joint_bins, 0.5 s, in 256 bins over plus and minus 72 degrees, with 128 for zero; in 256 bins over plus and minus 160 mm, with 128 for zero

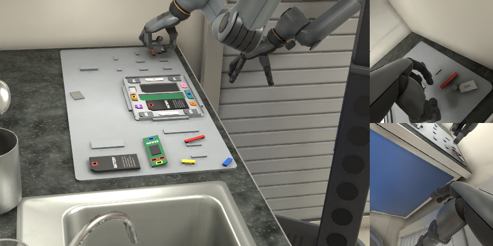R joints -40 35 -45 111 -45 -34 65, 231 -139 767, 0 0 -100, 98 17 0, 96, tips 17 -13 122, 29 106 123, 6 107 125, -18 107 121. L joints 21 10 -61 86 -13 -79 89, 502 -39 854, 1 -8 -100, -95 -32 2, 15, tips 17 -24 109, 26 -68 109, 6 -44 74, -13 -40 67. Torso joints 782. Camera -101 1579 1546, 26 -84 -48, -94 -32 5

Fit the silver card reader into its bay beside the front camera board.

128 128 128 128 128 128 128 255 128 128 128 128 128 128 128 128 128 128 128 128 135 117 123 111 130 142 133 44 128 128 127 128 128 128 128 128 129 128 128 128 128
